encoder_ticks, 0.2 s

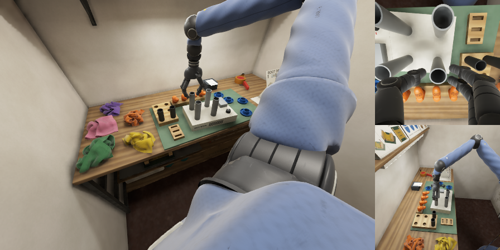R joints -17 120 8 111 -68 23 60, 603 -622 198, 1 1 -100, 46 89 1, 51, tips 0 -38 176, 15 36 178, -15 36 178. Torso joints 610. Base. Head -46 44. Camera 111 -67 629, 50 -51 -70, -72 -70 0
1854,3417,2143,3308,1272,2305,2727,51,0,-38,176,15,36,178,-15,36,178,610,0,0,2048,1525,2548

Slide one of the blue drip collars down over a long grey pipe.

1860,3420,2143,3308,1267,2311,2726,57,0,-41,176,15,40,178,-15,40,178,610,0,0,2048,1525,2548
